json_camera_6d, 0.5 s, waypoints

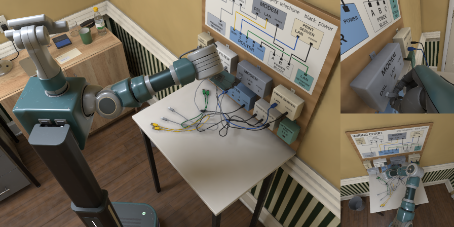R 300 -153 1400, 64 3 77, 62 57 -54, 0, tips 15 37 124, 17 59 125, 7 45 63, -10 43 56, -22 42 51. Base. Camera 1248, -8 -64 -76
{"arm": {"position": [0.300, -0.153, 1.400], "rotation": [0.457, -0.822, -0.340, 0.622, 0.568, -0.539], "gripper": 0.000, "thumb": [0.015, 0.037, 0.124], "index": [0.017, 0.059, 0.125], "middle": [0.007, 0.045, 0.063], "ring": [-0.010, 0.043, 0.056], "little": [-0.022, 0.042, 0.051]}, "base": [0.000, 0.000, 0.000]}

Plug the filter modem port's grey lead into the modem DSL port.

{"arm": {"position": [0.305, -0.158, 1.402], "rotation": [0.454, -0.823, -0.341, 0.625, 0.567, -0.537], "gripper": 0.000, "thumb": [0.017, 0.052, 0.119], "index": [0.019, 0.043, 0.119], "middle": [0.007, 0.045, 0.063], "ring": [-0.010, 0.043, 0.056], "little": [-0.021, 0.041, 0.051]}, "base": [0.000, 0.000, 0.000]}
